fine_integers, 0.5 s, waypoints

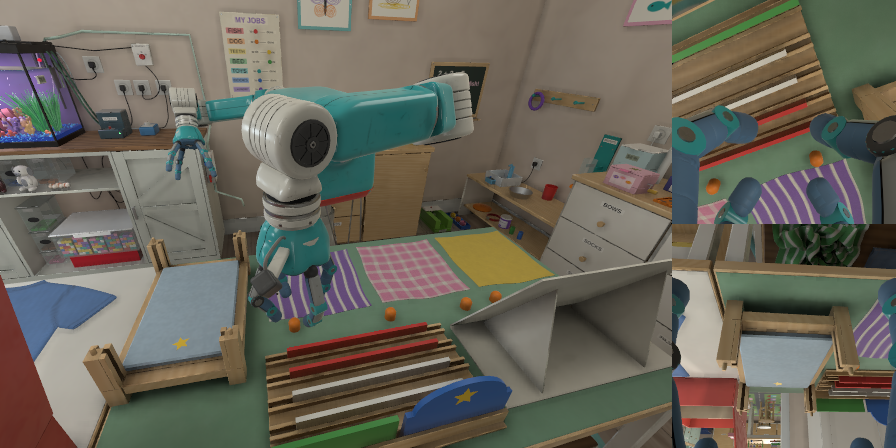R 397 8 226, 7 55 -83, -62 67 40, 126, tips 0 -73 123, 72 0 123, 0 72 123, -72 0 123. L 302 672 261, 0 0 -100, 98 19 0, 44, tips 0 29 123, 29 0 123, 0 -29 123, -29 0 123. Base. Camera 385 954 546, -38 -78 -50, -91 42 3
39660,776,22631,-8927,26352,7612,12610,0,-7256,12321,7239,0,12327,0,7238,12328,-7239,0,12327,30172,67230,26113,19900,24231,-9,4433,0,2892,12291,2883,0,12282,0,-2881,12282,-2885,0,12281,0,0,0

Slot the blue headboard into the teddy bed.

39660,777,22632,-8926,26353,7612,12610,0,-7253,12323,7235,0,12329,0,7235,12329,-7235,0,12329,12209,76330,22389,15676,27185,74,4436,0,2909,12294,2917,0,12291,0,-2915,12291,-2919,0,12290,-11,0,0
